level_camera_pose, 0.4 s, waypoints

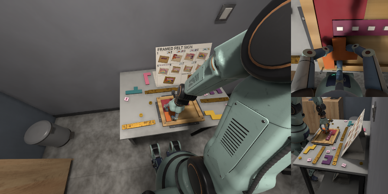R 179 621 266, -5 100 4, 92 6 -39, 42, tips 0 -28 146, 26 13 147, -27 16 146. Base. Camera 656, 0 85 53, 100 0 0
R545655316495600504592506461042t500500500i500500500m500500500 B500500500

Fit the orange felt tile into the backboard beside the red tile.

R545655316495600504592506461056t500492500i505504500m495503500
